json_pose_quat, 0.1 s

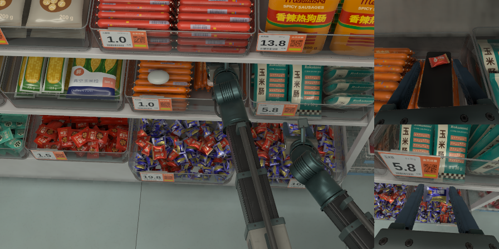R 641 125 718, 78 -1 -62, -1 -100 0, 49. L 863 344 748, 87 9 -49, 12 -99 2, 64. Camera -100 363 2168, 45 4 -89, 5 -100 -2
{"right": {"position": [0.641, 0.125, 0.718], "rotation": [0.003, 0.900, -0.005, 0.435], "gripper": 0.049}, "left": {"position": [0.863, 0.344, 0.748], "rotation": [0.021, -0.862, -0.055, -0.504], "gripper": 0.064}}

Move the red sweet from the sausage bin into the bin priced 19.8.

{"right": {"rotation": [0.004, 0.900, -0.005, 0.436], "gripper": 0.045}, "left": {"position": [0.886, 0.346, 0.746], "rotation": [0.023, -0.866, -0.054, -0.497]}}
